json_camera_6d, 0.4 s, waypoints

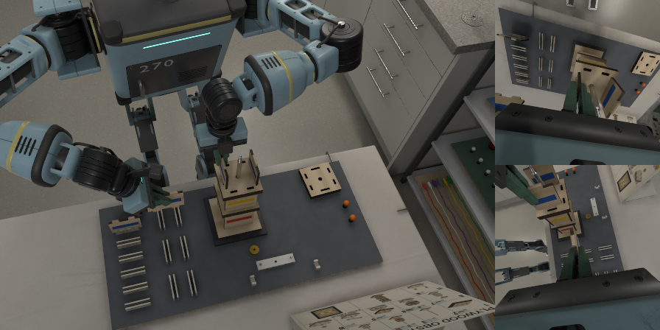R -188 76 1025, 48 32 81, 27 83 -49, 5. L -65 -14 1109, -5 59 81, 96 -19 20, 5. Base. Camera 1250, 7 -53 -84
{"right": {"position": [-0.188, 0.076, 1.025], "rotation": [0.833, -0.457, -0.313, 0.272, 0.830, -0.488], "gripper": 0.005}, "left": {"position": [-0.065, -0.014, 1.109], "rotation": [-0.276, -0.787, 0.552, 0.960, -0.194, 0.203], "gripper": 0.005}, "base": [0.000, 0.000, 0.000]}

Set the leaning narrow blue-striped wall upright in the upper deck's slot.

{"right": {"position": [-0.188, 0.076, 1.025], "rotation": [0.833, -0.457, -0.313, 0.272, 0.830, -0.488], "gripper": 0.000}, "left": {"position": [-0.065, -0.008, 1.116], "rotation": [-0.275, -0.787, 0.553, 0.960, -0.193, 0.203], "gripper": 0.000}, "base": [0.000, 0.000, 0.000]}
